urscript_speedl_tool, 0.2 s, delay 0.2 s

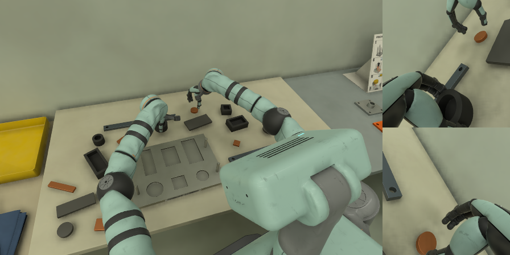R 33 676 801, 0 100 -1, -61 1 80, 47, tips 13 10 105, 18 69 105, 4 70 105. L -108 670 654, 0 100 0, 11 0 -99, 50, tips 13 -8 105, 17 -71 105, 3 -70 105. Base. Camera 1583, 2 72 69, 100 -3 0

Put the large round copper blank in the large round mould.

speedl(in_tool([0.004, -0.003, 0.002, 0.00, 0.00, 0.00]), a=5) # right
rq_move(104) # right
set_thumb([0.000, 0.000, 0.000]) # right
set_index([0.000, 0.000, 0.000]) # right
set_middle([0.000, 0.000, 0.000]) # right
speedl(in_tool([-0.019, 0.275, -0.006, 0.02, -0.01, 0.22]), a=5) # left
rq_move(148) # left
set_thumb([0.000, 0.000, 0.000]) # left
set_index([0.000, 0.000, 0.000]) # left
set_middle([0.000, 0.000, 0.000]) # left
set_base([0.000, 0.000, 0.00])
